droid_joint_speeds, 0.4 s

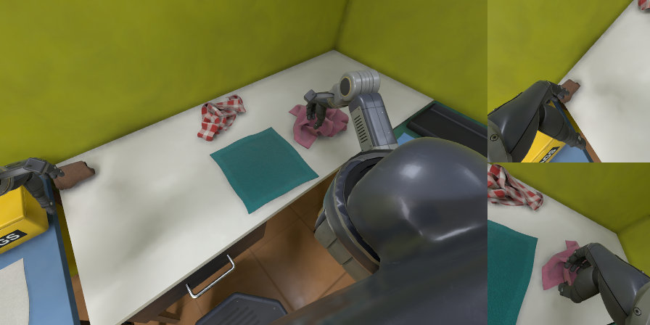R joints 89 50 -56 88 44 -77 0, 427 -568 904, -1 0 -100, 91 -42 0, 32, tips 15 23 124, 21 70 125, 4 70 125, -13 71 122, -28 73 109. L joints 27 48 -39 86 30 -85 5, 599 179 933, 0 0 -100, -97 25 0, 95, tips 15 8 124, 21 -102 126, 4 -101 126, -13 -102 121, -27 -98 106. Torso joints 558. Base. Head -35 52. Camera 95 -44 1412, 50 -35 -79, -57 -82 0

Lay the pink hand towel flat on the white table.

[-0.02, 0.00, 0.01, -0.01, -0.06, -0.01, 0.09, 0.66, 0.000, 0.000, 0.000, 0.000, 0.000, 0.000, 0.000, 0.000, 0.000, 0.000, 0.000, 0.000, 0.000, 0.000, 0.000, 0.00, 0.00, 0.00, 0.00, 0.00, 0.00, 0.00, 0.01, 0.000, 0.000, 0.000, 0.000, 0.000, 0.000, 0.000, 0.000, 0.000, 0.000, 0.000, 0.000, 0.000, 0.000, 0.000, 0.000, 0.000, 0.000, 0.000, 0.00, 0.00]
